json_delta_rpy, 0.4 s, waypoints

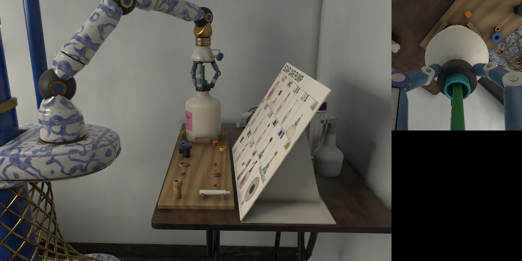R 509 295 228, 0 1 -100, -97 -25 0, 52, tips 0 -33 146, 30 17 146, -30 17 146. Base. Camera 545 -1135 476, -5 96 -29, 100 4 -1

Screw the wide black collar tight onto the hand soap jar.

{"arm": {"position": {"x": 0.9, "y": -1.0, "z": -1.3}, "rotation": {"roll": 0.0, "pitch": 0.0, "yaw": -13.3}, "grip": 0.26, "thumb": {"thumb_x": 0.0, "thumb_y": 9.7, "thumb_z": -2.7}, "index": {"index_x": -12.7, "index_y": -6.9, "index_z": -3.4}, "middle": {"middle_x": 14.2, "middle_y": -7.1, "middle_z": -4.5}}}
